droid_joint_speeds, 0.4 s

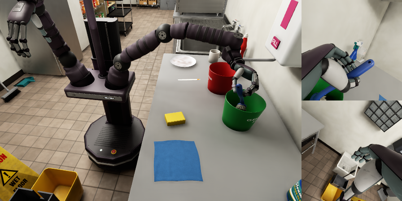R joints -46 14 11 78 -44 83 53, 489 25 445, 0 0 -100, 100 0 0, 114, tips 15 -24 137, 21 109 141, 4 109 141, -13 110 136, -28 111 118. L joints 78 27 3 49 71 61 -29, 402 837 246, 82 -32 -48, -47 -85 -24, 19, tips 15 -25 139, 21 -59 140, 4 -59 140, -12 -57 136, -27 -57 121. Torso joints 494. Camera 1064 563 706, -76 -14 -64, -16 99 -2

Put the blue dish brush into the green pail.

[-0.01, 0.02, 0.01, -0.02, -0.01, 0.01, 0.00, 0.00, 0.000, 0.000, 0.000, 0.000, 0.000, 0.000, 0.000, 0.000, 0.000, 0.000, 0.000, 0.000, 0.000, 0.000, 0.000, -0.01, 0.00, 0.01, -0.08, 0.00, 0.01, 0.02, 0.97, 0.000, 0.000, 0.000, 0.000, -0.004, 0.002, 0.000, 0.000, 0.000, 0.000, 0.000, 0.000, 0.000, 0.000, 0.000, -0.002]
